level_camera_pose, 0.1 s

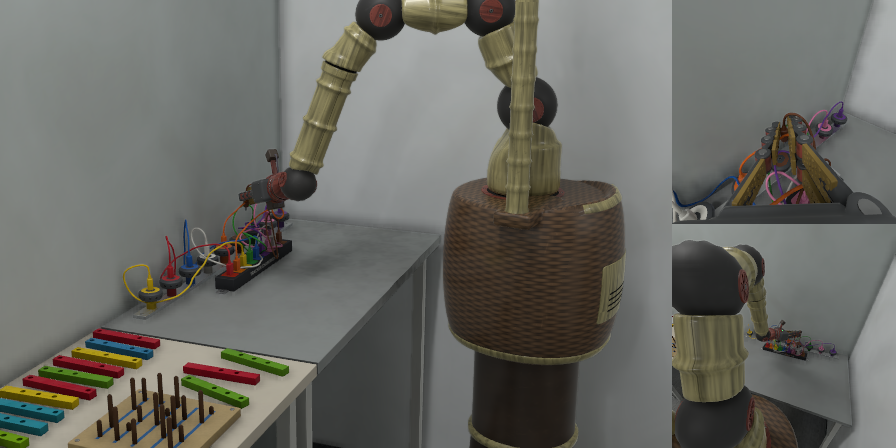R -223 570 2225, -49 31 81, 85 0 52, 11. Base. Camera 734, 0 28 96, 100 0 0
R444643806451531581585500552011 B500500500

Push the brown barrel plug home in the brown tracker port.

R440642808451531581585499552006
